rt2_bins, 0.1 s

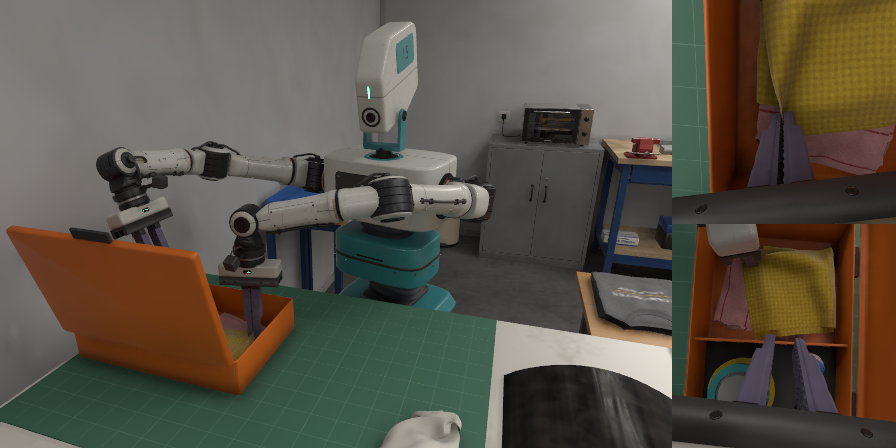R 597 -234 163, -6 37 -93, 99 16 0, 21. L 495 -88 28, 5 3 -100, 46 -89 0, 2. Base. Camera 1172 608 629, -77 -53 -34, -56 83 -1

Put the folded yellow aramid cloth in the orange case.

0 128 128 128 128 128 128 213 128 129 131 130 128 128 255 128 128 128
